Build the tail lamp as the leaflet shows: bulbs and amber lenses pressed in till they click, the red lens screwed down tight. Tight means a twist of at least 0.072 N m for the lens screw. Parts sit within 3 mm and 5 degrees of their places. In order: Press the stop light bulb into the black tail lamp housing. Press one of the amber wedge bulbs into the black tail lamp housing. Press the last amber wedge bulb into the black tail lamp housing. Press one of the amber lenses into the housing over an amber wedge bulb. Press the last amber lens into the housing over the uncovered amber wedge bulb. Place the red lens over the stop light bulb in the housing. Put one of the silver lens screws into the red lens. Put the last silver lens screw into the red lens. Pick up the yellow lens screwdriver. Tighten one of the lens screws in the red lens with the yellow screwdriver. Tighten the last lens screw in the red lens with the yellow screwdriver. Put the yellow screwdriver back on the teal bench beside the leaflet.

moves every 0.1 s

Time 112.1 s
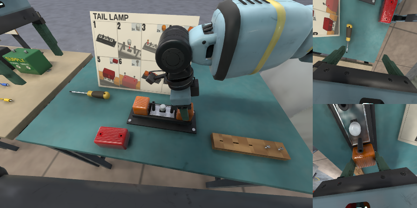C551 R525579306531595496515499599055e582512290 L429538310500600500486501401110e372513267 E504552

hold
hold
hold
R501501500
R501498499
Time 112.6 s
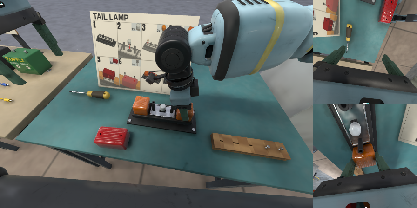C551 R525579306531595496515499599055e582512290 L429538310500600500486500401110e372513267 E504552

hold
hold
hold
R500499499499500500514 L509508493500500500497
R500497499499500500513 L518517487500499500491
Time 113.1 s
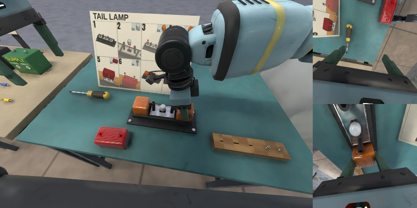C551 R525579306531595496515499599056e582512290 L429538310500600500486501401110e372513267 E504552

R500487500e500492497 L526524481
R503476499500500501494e505485493 L531530477499498500495e505500506
R516472493500500502500e521484487 L534532475499498500500
R530475486501500504492 L535532474500498500494
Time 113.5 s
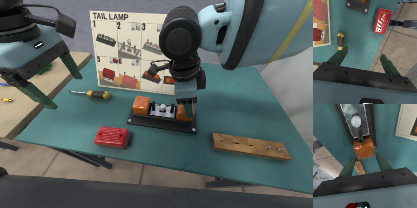C551 R527572305530595496515500599062e586507287 L441550301500600500488500401096e375513270 E504552

R541486482501500506500 L535532474500498500500
R546496480501500507493 L534532475500498499495
R547501479501500507500e556508466 L532534477500498499500
R548501478501500506492e555510460 L529534478
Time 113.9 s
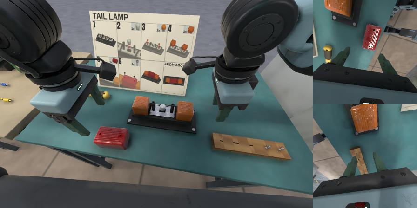C551 R547566296520598498515499599047e610508274 L458566289500600500492500400085e382514279 E504552

R548500478501500506500e553515455 L519528485
R547500479501500507492e549521451 L508520494
R547501479500500507500e544523446 L502511498
R547501478500500506492
